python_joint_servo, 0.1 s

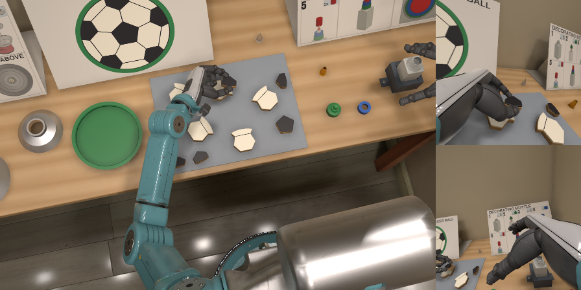R joints -3 41 29 137 65 -64 55, 437 -297 271, 36 72 -59, 92 -36 13, 96, tips 15 -12 123, 21 106 124, 4 106 125. L joints 33 19 -28 80 61 -40 29, 584 65 58, 2 -82 -58, -100 -3 0, 11, tips 15 -28 124, 15 -65 125, 7 -44 67. Torso joints 311. Base. Camera 106 194 1352, 24 -5 -97, -22 -98 0
right.servo_j([-0.059, 0.718, 0.515, 2.385, 1.133, -1.117, 0.961])
right.gripper.move(0.096)
right.move_thumb(0.015, -0.012, 0.123)
right.move_index(0.021, 0.106, 0.124)
right.move_middle(0.004, 0.106, 0.125)
left.servo_j([0.570, 0.331, -0.495, 1.395, 1.057, -0.691, 0.514])
left.gripper.move(0.011)
left.move_thumb(0.015, -0.028, 0.124)
left.move_index(0.015, -0.065, 0.125)
left.move_middle(0.007, -0.044, 0.067)
torso.move(0.311)
base.move(0.000, 0.000, 0.000)

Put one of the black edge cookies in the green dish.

right.servo_j([-0.059, 0.718, 0.515, 2.385, 1.131, -1.118, 0.962])
left.servo_j([0.390, 0.418, -0.387, 1.613, 0.878, -0.668, 0.737])
left.gripper.move(0.000)
left.move_thumb(0.015, -0.033, 0.123)
left.move_index(0.016, -0.062, 0.125)
